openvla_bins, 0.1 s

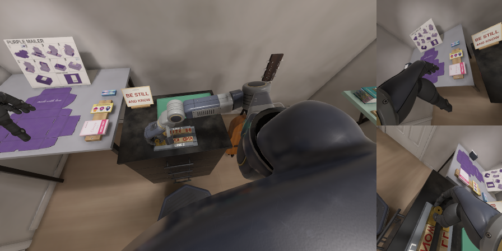R -158 81 629, 0 55 84, -100 7 -4, 16, tips 14 30 124, 23 59 125, 5 62 125, -10 43 56, -22 42 51. L -470 -11 365, 0 54 84, 51 72 -47, 96, tips 15 12 123, 21 -106 124, 4 -106 125, -13 -107 122, -28 -104 102. Base. Head -31 57. Camera 1443, 0 -54 -84

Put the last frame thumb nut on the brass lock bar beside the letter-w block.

128 128 128 128 146 156 3 128 128 128 128 128 128 128 128 128 128 128 128 128 128 128 128 128 128 128 128 128 255 128 128 128 128 128 128 128 128 128 128 128 128 128 128 128 128 128 128 128 128
